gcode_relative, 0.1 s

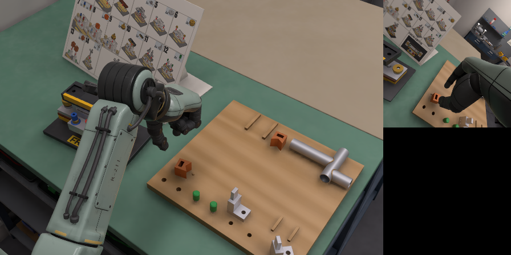R 574 -3 145, 0 0 -100, 97 -24 0, 14, tips 20 32 148, 21 77 150, 8 52 89, -14 48 79. Base. Camera 15 -265 819, 64 25 -73, 36 -93 -1

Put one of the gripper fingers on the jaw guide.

G91 G1 X-4.2 Y-15.4 Z-1.7 A-0.2 B-0.1 C-0.3 S5.4
M100 (ring) 0.0 1.0 -0.8
